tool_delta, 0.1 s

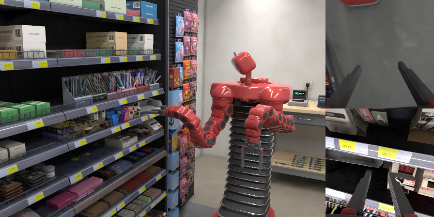R -79 428 2028, -78 11 61, -61 9 -79, 37. L 472 623 1530, 0 100 0, 88 0 -48, 80. Camera 633, 0 20 98, 100 0 0

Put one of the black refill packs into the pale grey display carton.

R522504494495501476467 L500500500500500500500
